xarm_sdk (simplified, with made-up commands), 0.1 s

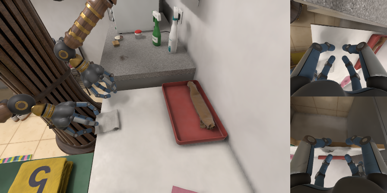R 423 -196 838, 58 38 -72, 4 87 49, 70, tips 0 -45 179, 45 0 179, 0 45 179, -45 0 179. L 448 -15 897, 47 17 -87, 11 96 25, 41, tips 0 31 179, 30 0 179, 0 -30 179, -31 0 179. Base. Camera 834 -444 1419, -26 62 -74, 94 33 -5
right.set_servo_cartesian([422.9, -195.7, 838.3, 146.1, 29.1, 159.0])
right.set_gripper_position(304)
right.move_thumb(0.0, -44.6, 179.0)
right.move_index(44.5, 0.0, 179.0)
right.move_middle(0.0, 44.9, 179.3)
right.move_ring(-45.0, -0.2, 179.0)
left.set_servo_cartesian([448.1, -14.5, 897.2, 164.2, 25.6, 166.5])
left.set_gripper_position(180)
left.move_thumb(0.0, 30.5, 179.3)
left.move_index(29.8, -0.1, 179.1)
left.move_middle(0.1, -30.4, 179.1)
left.move_ring(-30.8, 0.0, 179.1)
base.move(0.0, 0.0, 0.0)

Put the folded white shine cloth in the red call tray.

right.set_servo_cartesian([430.0, -192.0, 838.4, 146.2, 29.3, 159.0])
right.set_gripper_position(305)
right.move_index(45.0, 0.0, 179.0)
right.move_middle(0.0, 44.8, 179.4)
right.move_ring(-44.8, -0.1, 179.0)
left.set_servo_cartesian([447.8, -14.5, 896.9, 164.2, 25.6, 166.5])
left.set_gripper_position(181)
left.move_thumb(0.0, 31.2, 179.5)
left.move_index(30.1, -0.1, 179.2)
left.move_middle(0.1, -29.8, 179.3)
left.move_ring(-30.5, 0.0, 179.0)
